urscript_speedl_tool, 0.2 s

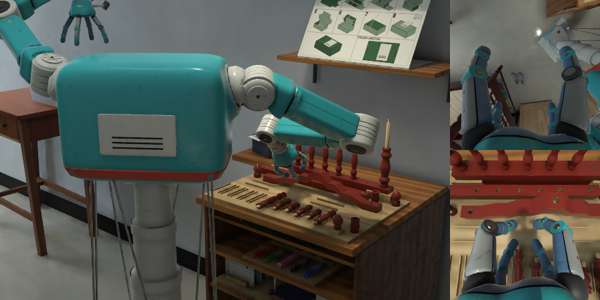R 219 646 1843, 41 78 47, 17 44 -88, 37, tips 0 -25 123, 26 0 123, 0 25 123, -26 0 123. L -463 242 2003, 0 100 0, 99 0 -11, 126, tips 0 73 123, 73 0 123, 0 -73 123, -73 0 123. Base. Camera 746, 0 30 95, 100 1 0

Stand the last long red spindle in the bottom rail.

speedl(in_tool([-0.041, 0.074, 0.012, -0.50, -0.50, 0.00]), a=5) # right
rq_move(179) # right
set_thumb([0.000, 0.000, 0.000]) # right
set_index([0.000, 0.000, 0.000]) # right
set_middle([0.000, 0.000, 0.000]) # right
set_ring([0.000, 0.000, 0.000]) # right
speedl(in_tool([0.000, 0.000, 0.000, 0.00, 0.00, 0.00]), a=5) # left
rq_move(0) # left
set_thumb([0.000, 0.000, 0.000]) # left
set_index([0.000, 0.000, 0.000]) # left
set_middle([0.000, 0.000, 0.000]) # left
set_ring([0.000, 0.000, 0.000]) # left
set_base([0.000, 0.000, 0.00])
